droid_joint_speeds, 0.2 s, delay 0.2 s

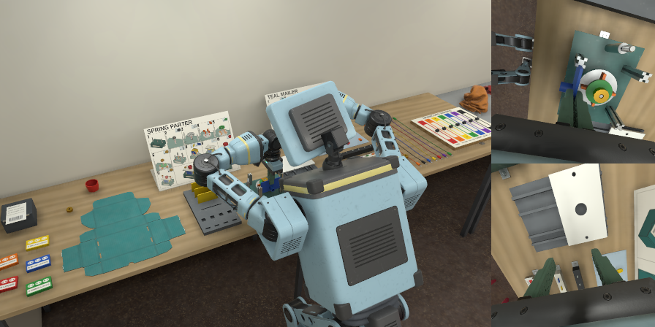R joints 135 31 -89 72 -82 101 -48, 615 -224 979, -1 0 -100, 100 -2 -1, 60. L joints 135 29 -88 114 103 -93 -5, 427 86 937, 0 1 -100, 100 0 0, 3. Torso joints 328. Base. Camera -766 738 2002, 74 -33 -58, -42 -91 -1

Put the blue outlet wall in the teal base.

[0.00, 0.00, 0.00, 0.00, 0.00, 0.00, 0.00, 0.45, -0.05, 0.02, -0.03, 0.03, -0.06, 0.03, 0.01, 1.00, 0.000, 0.000, 0.000, 0.00]
